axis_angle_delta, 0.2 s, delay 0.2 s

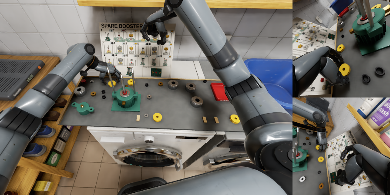R 622 -156 275, -1 0 -100, 81 58 0, 20, tips 17 21 108, 26 71 109, 6 44 74, -13 40 66. L 676 72 40, 6 2 -100, -11 99 1, 55, tips 17 -11 124, 27 -82 125, 6 -82 124, -13 -40 67. Base. Head -12 52. Camera 124 -16 546, 61 -13 -78, -21 -98 0

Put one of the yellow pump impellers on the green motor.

right position: 0.0 0.0 0.0; rotation: -0.93 -0.34 -0.15 0.1; gripper: 2.0; thumb: 0.0 0.0 0.0; index: 0.0 0.0 0.0; middle: 0.0 0.0 0.0; ring: 0.0 0.0 -0.1
left position: 0.0 0.0 -0.4; rotation: -0.02 -0.01 1.00 16.7; gripper: 5.5; thumb: 0.0 0.0 0.0; index: 0.0 0.0 0.0; middle: 0.0 -0.1 0.0; ring: 0.0 0.0 0.0
base: 0.0 0.0 0.0
